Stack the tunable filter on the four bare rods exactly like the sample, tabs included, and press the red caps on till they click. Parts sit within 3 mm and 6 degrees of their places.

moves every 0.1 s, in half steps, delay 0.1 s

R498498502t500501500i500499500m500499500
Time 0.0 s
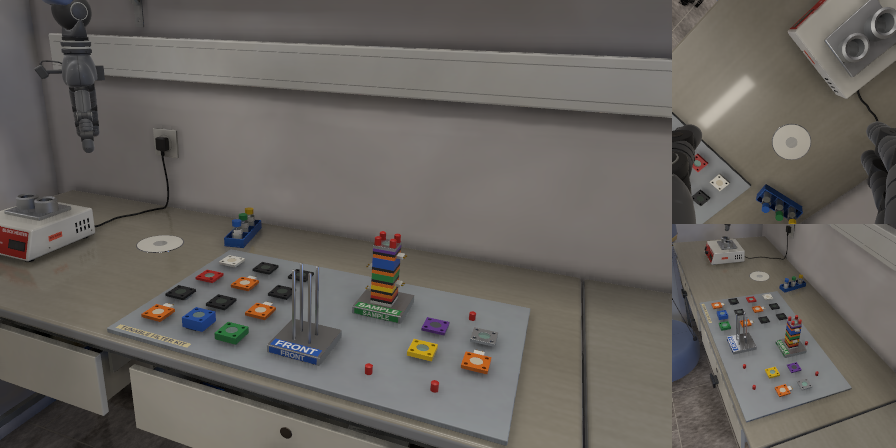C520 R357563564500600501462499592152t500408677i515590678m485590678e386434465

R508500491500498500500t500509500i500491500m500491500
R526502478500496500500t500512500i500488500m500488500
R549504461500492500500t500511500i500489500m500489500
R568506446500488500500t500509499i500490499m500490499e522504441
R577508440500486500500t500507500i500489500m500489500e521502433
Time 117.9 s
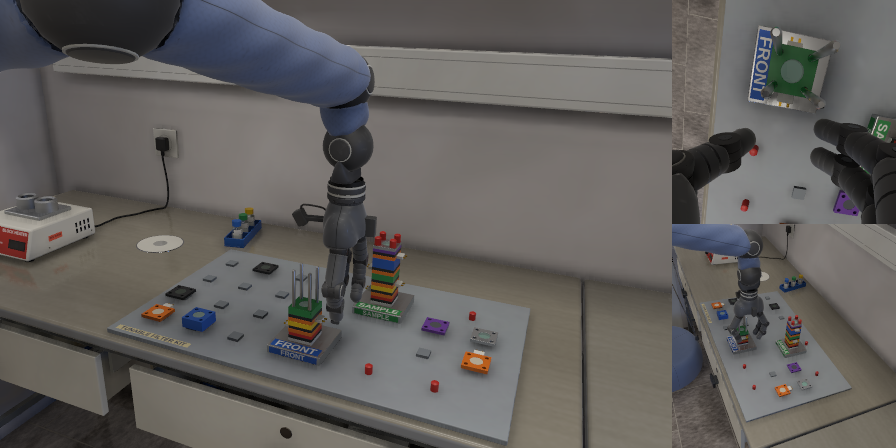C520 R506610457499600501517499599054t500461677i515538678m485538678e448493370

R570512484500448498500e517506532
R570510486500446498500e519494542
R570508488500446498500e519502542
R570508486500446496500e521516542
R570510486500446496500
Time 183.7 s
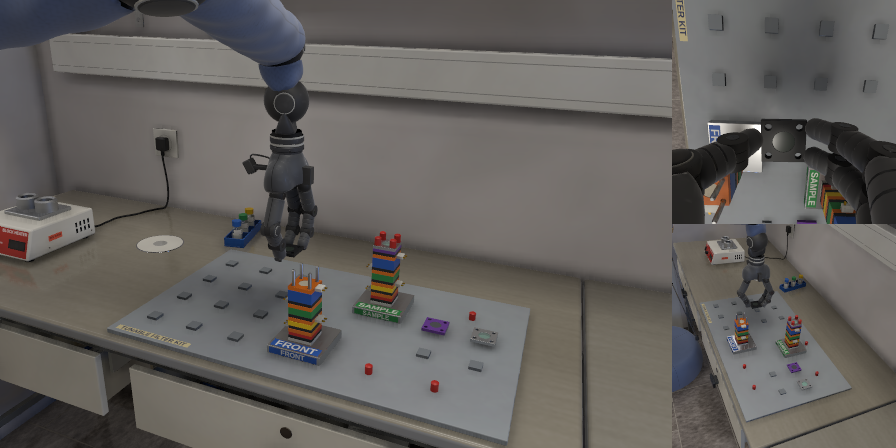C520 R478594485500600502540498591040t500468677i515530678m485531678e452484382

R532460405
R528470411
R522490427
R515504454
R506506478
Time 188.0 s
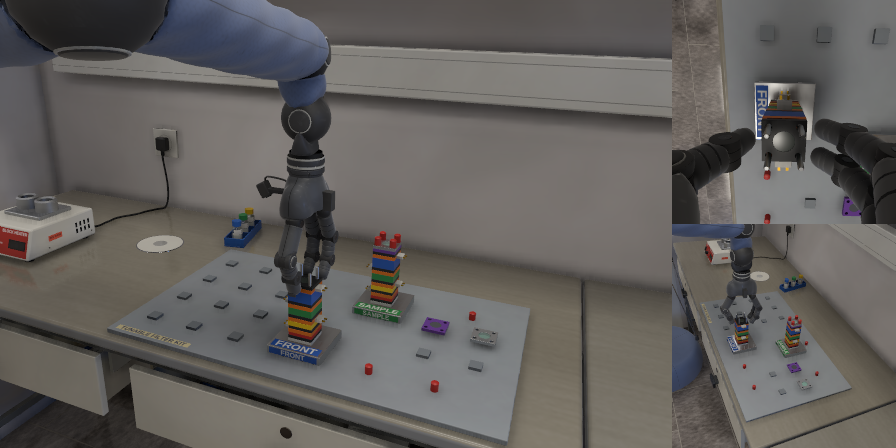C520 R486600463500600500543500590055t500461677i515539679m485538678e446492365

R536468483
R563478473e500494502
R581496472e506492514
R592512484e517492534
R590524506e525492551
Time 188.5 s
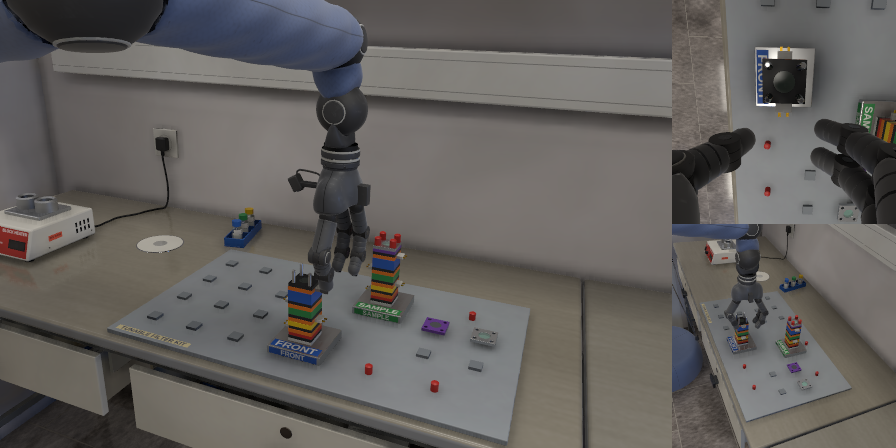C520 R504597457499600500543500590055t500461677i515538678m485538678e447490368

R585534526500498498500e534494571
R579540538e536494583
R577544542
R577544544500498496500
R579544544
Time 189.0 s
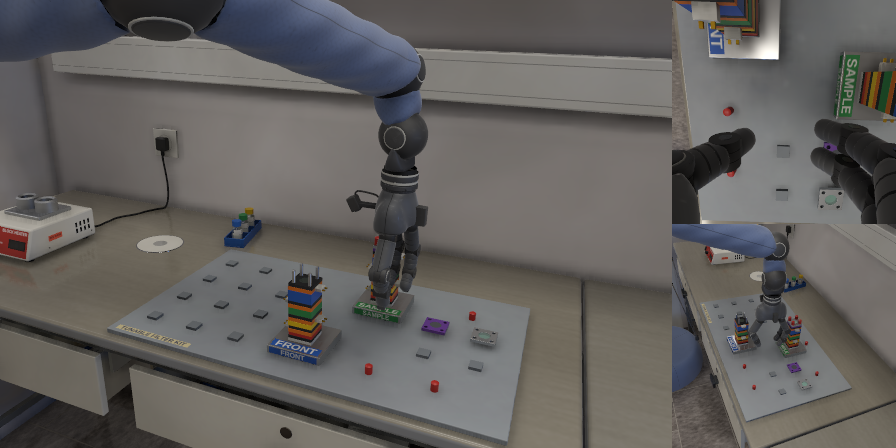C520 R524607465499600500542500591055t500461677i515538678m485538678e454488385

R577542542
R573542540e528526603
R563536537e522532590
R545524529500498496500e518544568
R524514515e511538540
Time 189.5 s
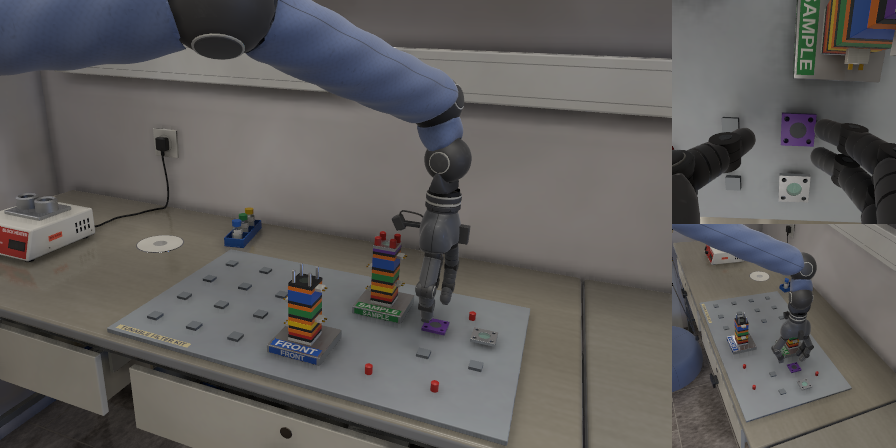C520 R545619475499600500541501591055t500461677i515538678m485538678e462495413

R508504508
R498498502502500498500
hold
hold
hold
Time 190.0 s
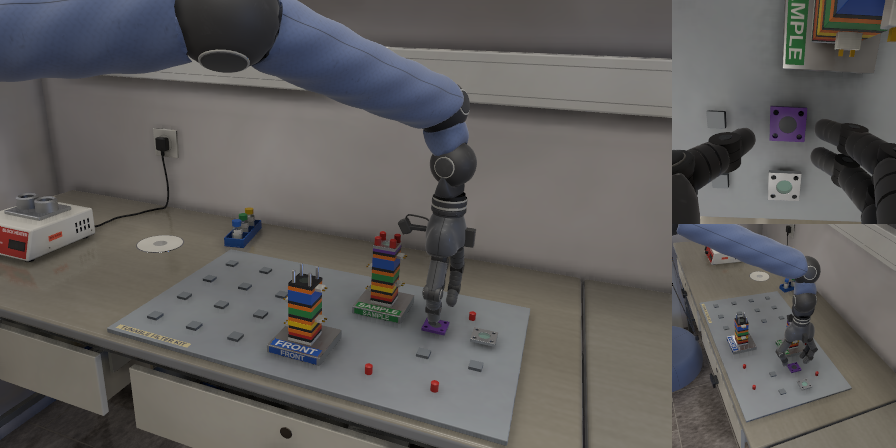C520 R547620476500600500541499591055t500461677i515538678m485538678e462497414

R496514504t500501500m500499500
R494530508t500504499i500498500m500497499e506538520
R494536508t500501500m500499500e506546518
R494532504m500499500e504538512
R494524500t500499500
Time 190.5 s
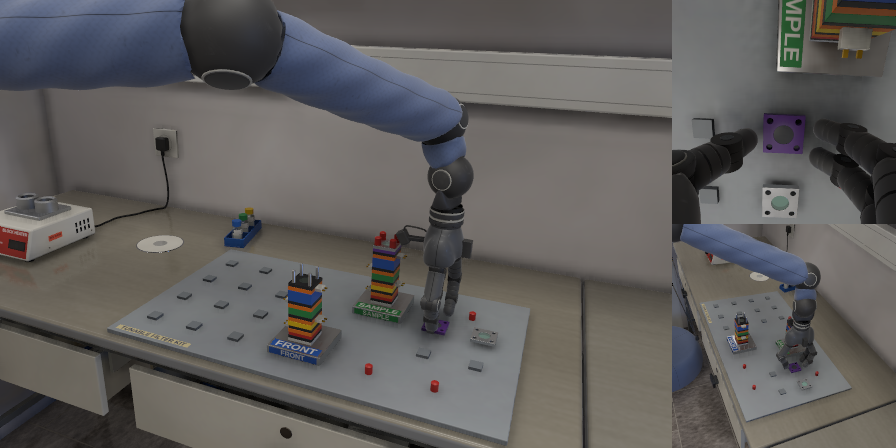C520 R546628478500600500541500591052t500462677i515537678m485537678e463503415

R496514500
hold
hold
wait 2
Rt500505500i500496500m500495500
hold
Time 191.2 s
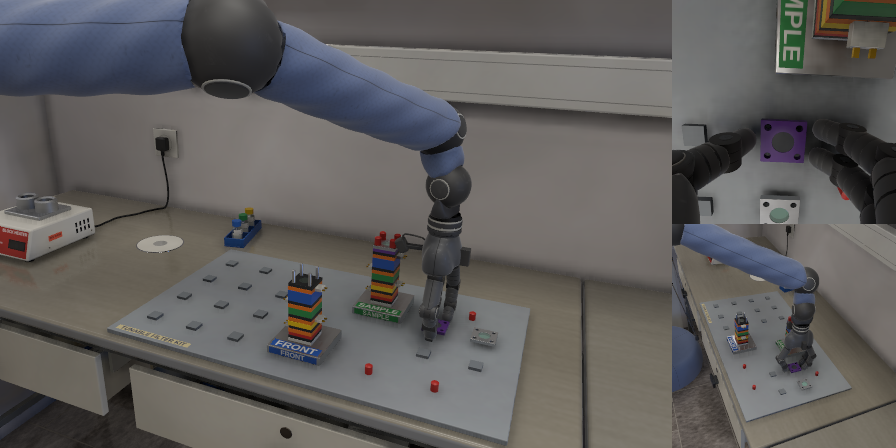C520 R546629478501600500541499591052t500462677i515536678m485536678e463504415

Ri500495500
R496500498t500505500i500496500m500495500
Rt500505500i500496500m500495500
Rt500505500i500496500m500495500
Rt500506500i500496501m500495500
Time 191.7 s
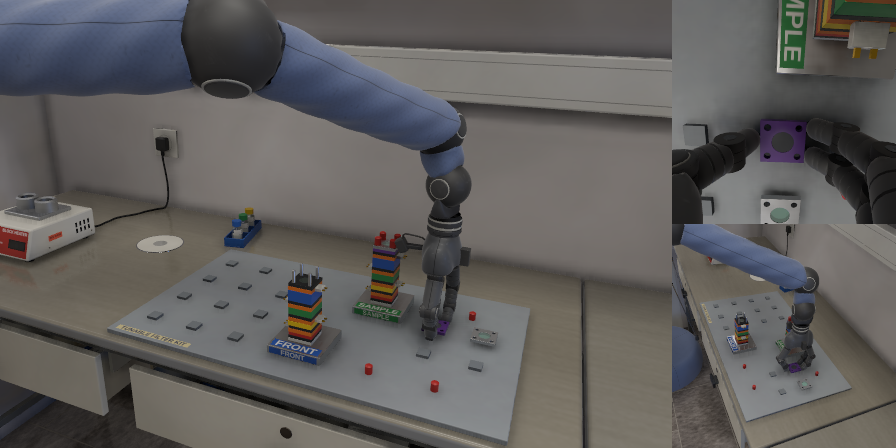C520 R546629478500600500541500591042t500465677i515530678m485530678e463504415

Rt500501500i500496501m500499500
Rt500503499i500499500m500498499
Rt500506498i500498499m500496499
R498488500t500507498
R498466500i500497499
R496434500t500506499m500496499
R496404498
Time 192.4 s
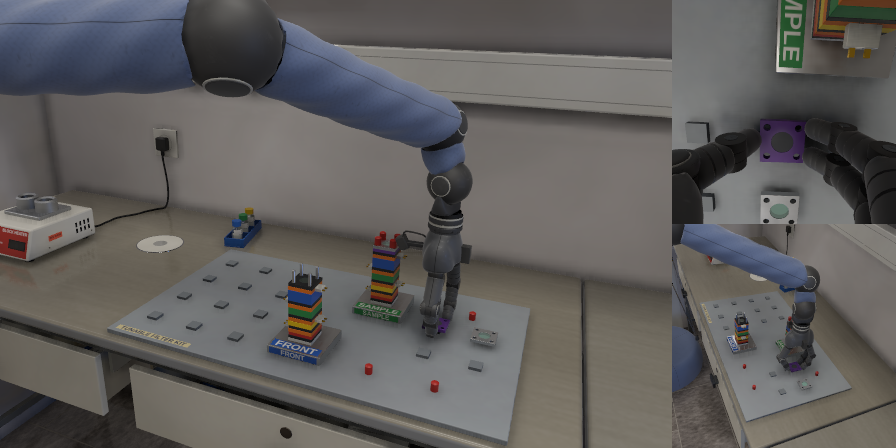C520 R546625478500600500541500591040t500467677i515529678m485530678e463501414

R490392498e496456498
R484388498e494450496
R464402493
R436426483
R411448478
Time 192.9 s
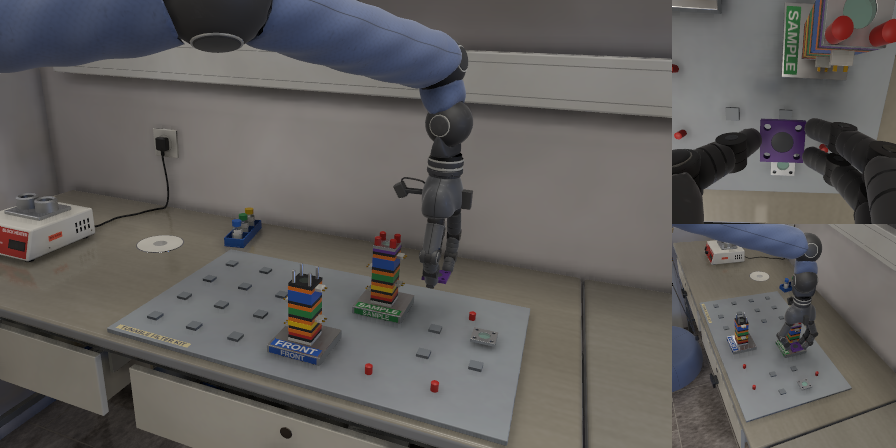C520 R541599476501600501541499591040t500467677i515529678m485530678e459489402

R399464474
R395474474e478502426
R393476476e476502431
R393478478e477508435
R391480474e475508437
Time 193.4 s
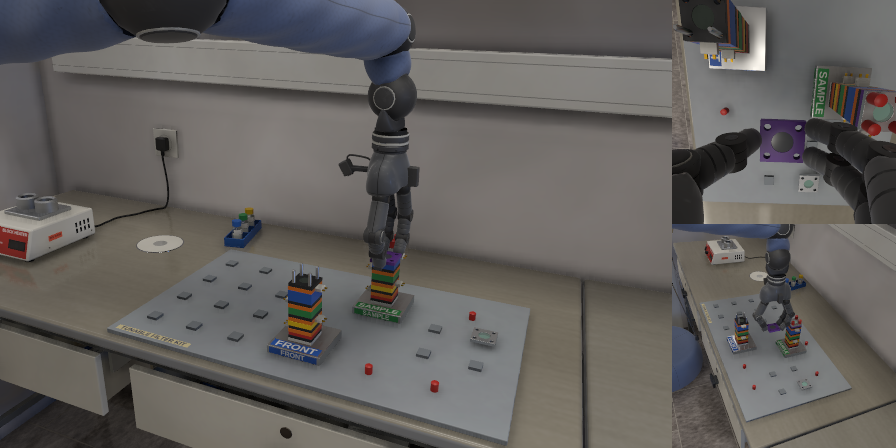C520 R514591470502600501541499591040t500467677i515529678m485530678e452489379

R393484474e473502441
R395490474e473498447
R407498478e477502455
R432508486e485506470
R460512491e494510486
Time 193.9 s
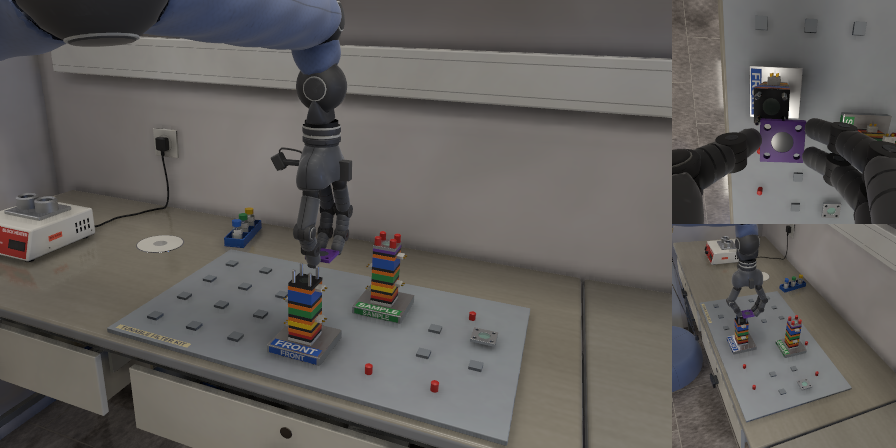C520 R489589463502600501541499591040t500467677i515529678m485530678e445490365

R484506496
R494500500
hold
hold
hold
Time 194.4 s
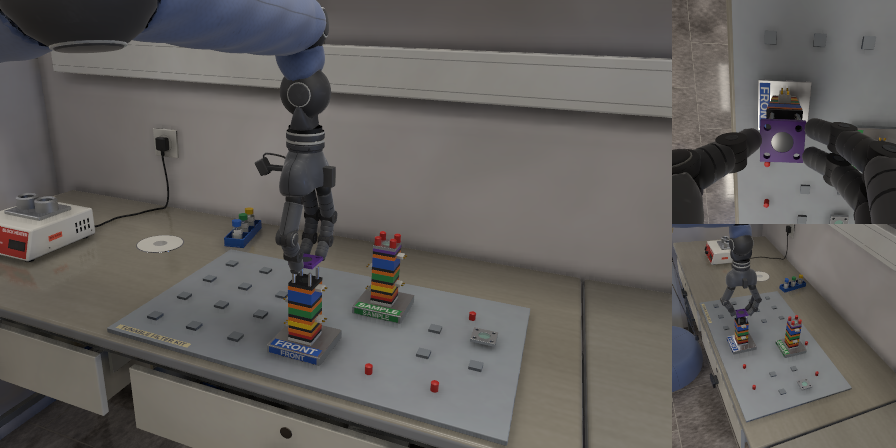C520 R485590463500600501541499591040t500467677i515529678m485530678e445490364

R496504500
R496510502
R498510502
R498508502
R496508500
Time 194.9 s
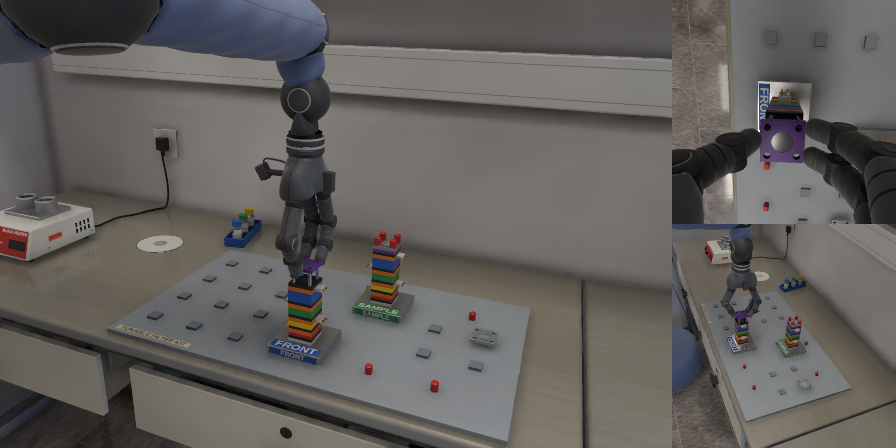C520 R485593463500600500541500591040t500467677i515529678m485530678e445491365

R496506500
R496504500t500505499i500495499m500495499
hold
hold
hold
R498504500
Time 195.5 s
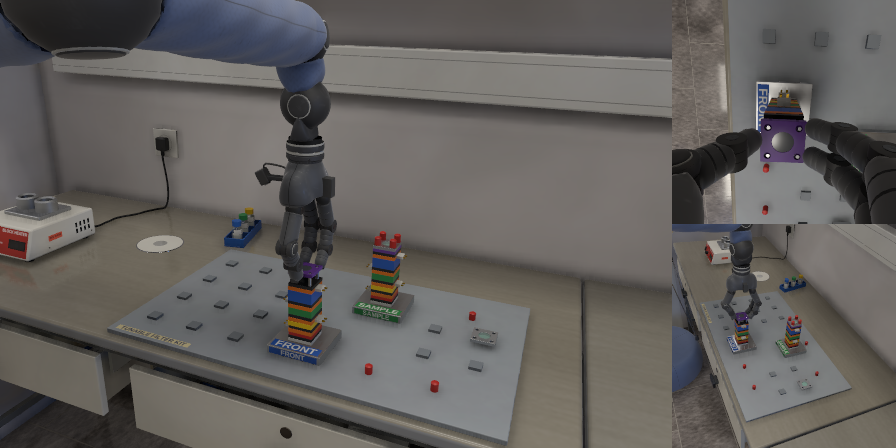C520 R485595463500600501541499591040t500467677i515529678m485530678e445491365

R498514500
R496516500
R496512500
R498506500
hold
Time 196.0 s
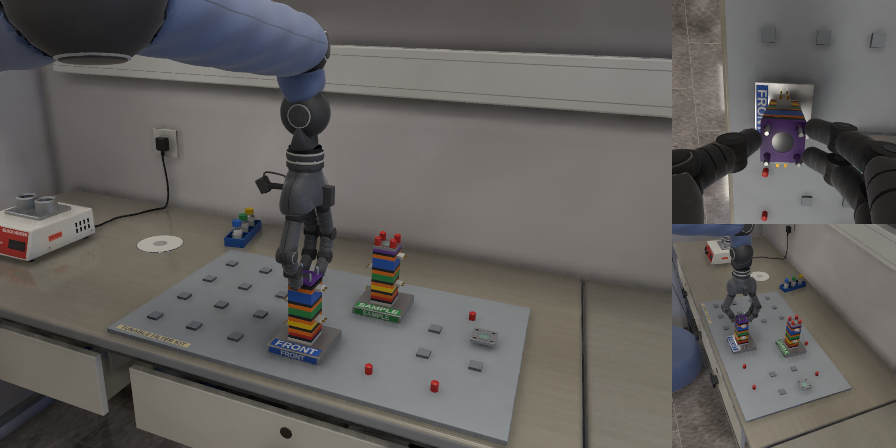C520 R485598463500600500541500591040t500467677i515529678m485530678e446492365

hold
R496496500
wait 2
Rt500502499i500497499m500498499
Rt500501500i500499500m500499500
Rt500498500i500502500m500502500
Rt500497500i500503500m500503500
Rt500496500i500504500m500504500
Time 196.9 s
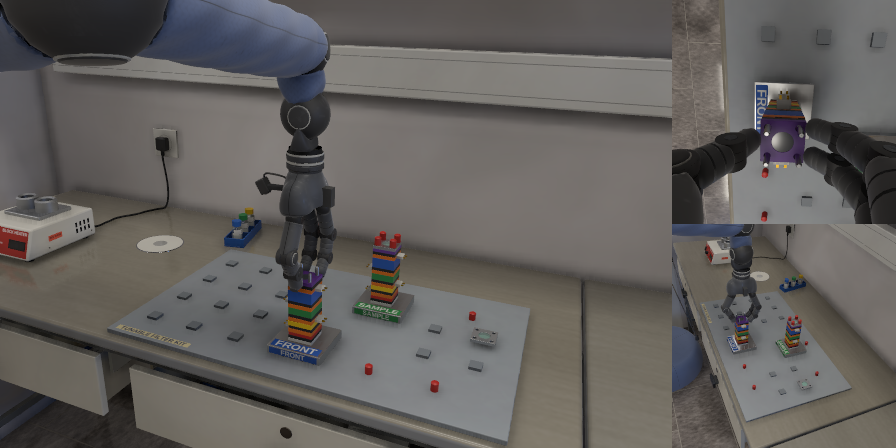C520 R485599463500600501541499591044t500465677i515531678m485532678e446493365

Rt500494500i500507500m500507500
Rt500496500
Rt500498500
hold
hold
R504486498
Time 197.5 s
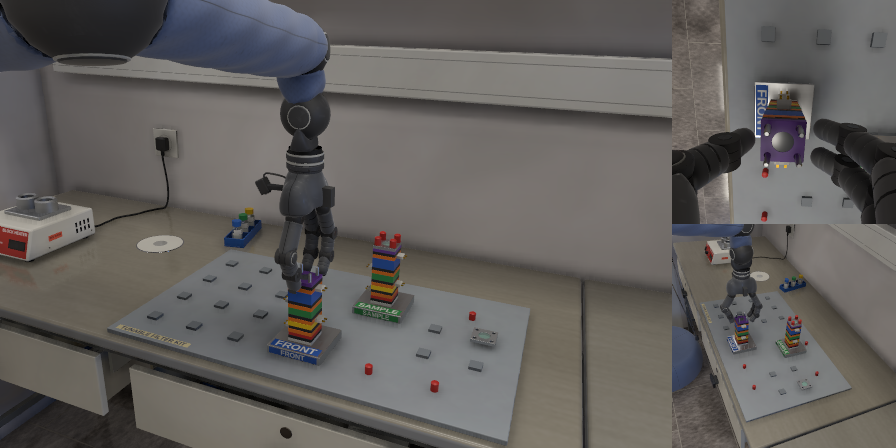C520 R485599463500600501541499591055t500460677i515538678m485538678e446493365

R514470494
R536468487
R566484479e504492510
R590504482e513490526
R598520496e523490547
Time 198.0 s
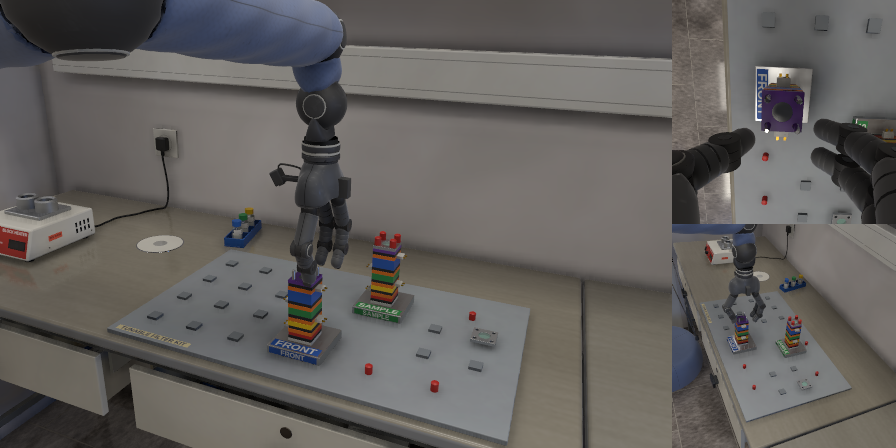C520 R497594460500600501541499591055t500460677i515538678m485538678e447491367

R596530506
R594532512
R594532514
R594532514e532502579
R596534514e532504587
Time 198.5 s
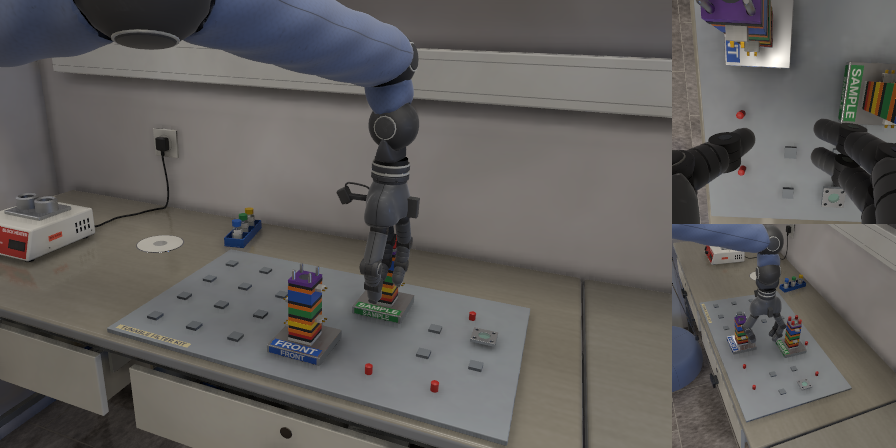C520 R521602461499600500541500591055t500460677i515538678m485538678e453490381

R596534514
R594534514
R594534514
R594534514
R590534514
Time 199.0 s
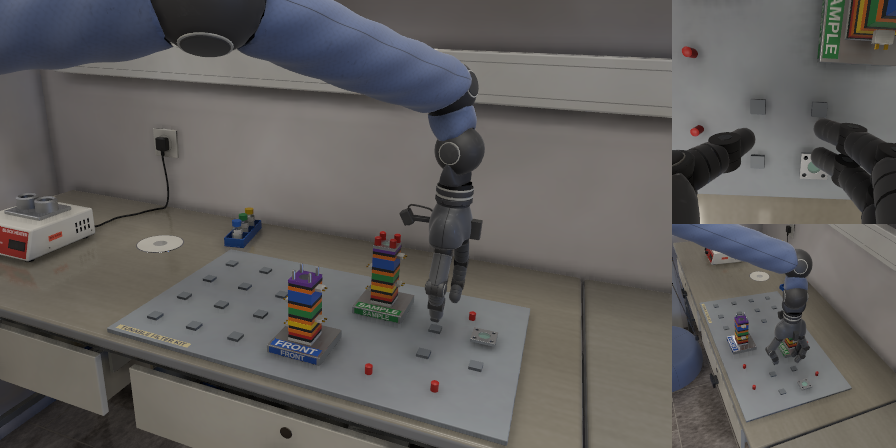C520 R551613465499600501541500591055t500460677i515538678m485538678e462495412

R578528512
R558518511
R532510505
R510502502
hold
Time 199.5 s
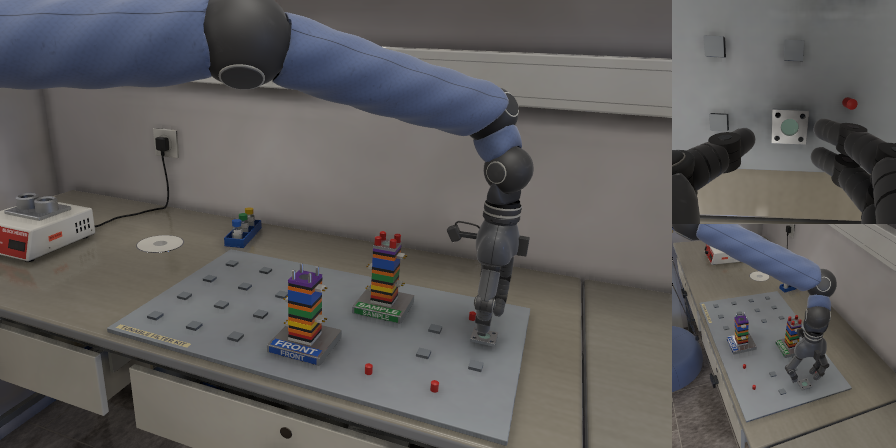C520 R567620467500600501541500591055t500460677i515538678m485538678e464504432

hold
hold
R494514506t500503499i500498499m500498499
R494532508t500506499i500496499m500495499
R494538506t500502500i500498500m500498500
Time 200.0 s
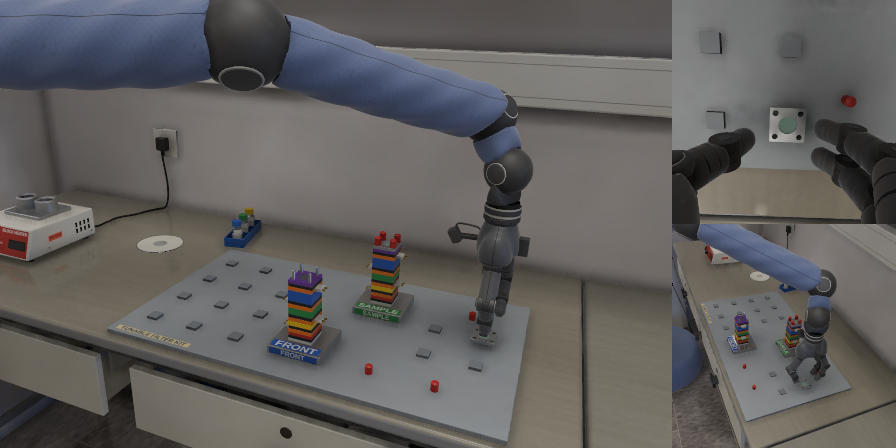C520 R567622468500600500541499591053t500462676i515537678m485537678e464506433

R494532504t500499500i500500501
R494522502i500501500
R494514500i500501500m500501500
R494506500
hold
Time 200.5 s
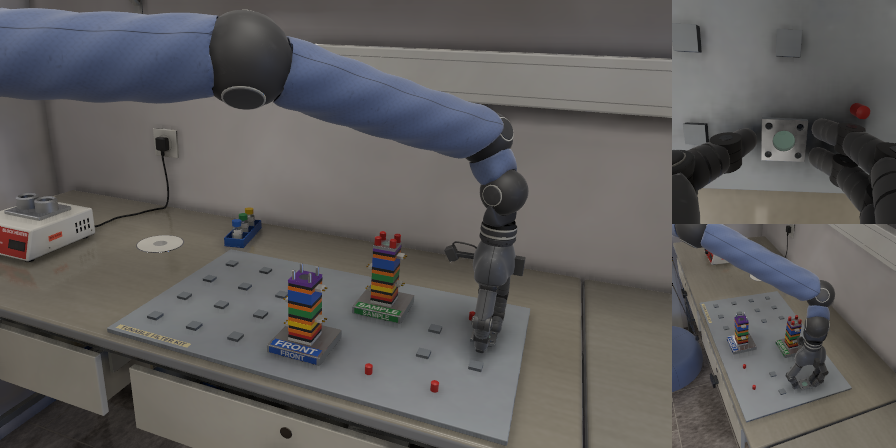C520 R567629469501600501541499591051t500462676i515536678m485536678e465510434

hold
Rt500504500i500496500m500495500
hold
hold
Rt500504500i500495500m500495500
Rt500504500i500496500
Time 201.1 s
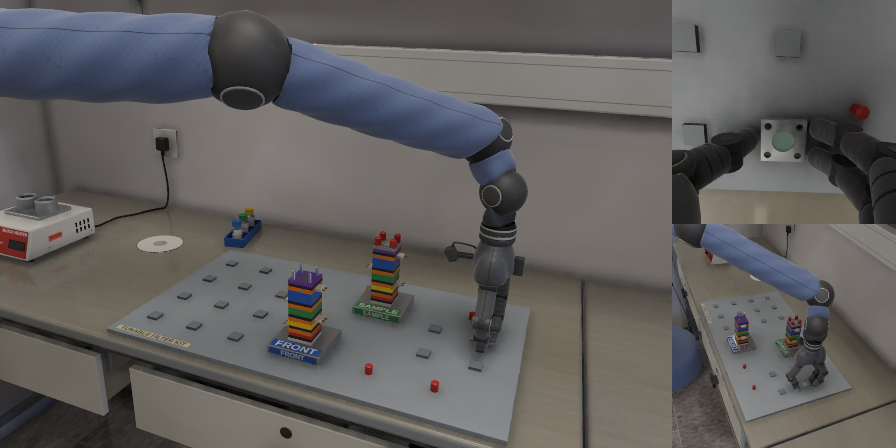C520 R567629469501600501541499591048t500464676i515533678m485535678e465510434

Rt500505500i500496500
Ri500496500m500495500
Rt500505500i500496500m500494500
Rt500501500i500501500
Ri500501500m500494500
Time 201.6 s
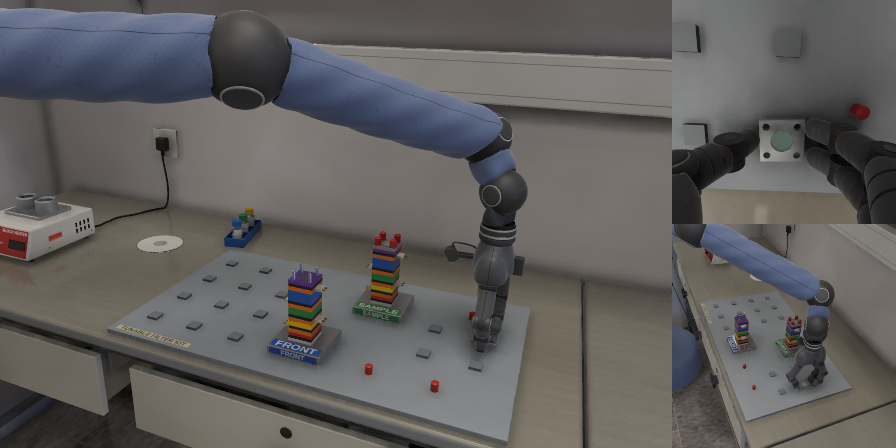C520 R567629469501600500541499591043t500465677i515528678m485533679e465510434

hold
Rm500494500
Rm500493499
Rt500501500
Rm500493499
Rt500501500m500498500
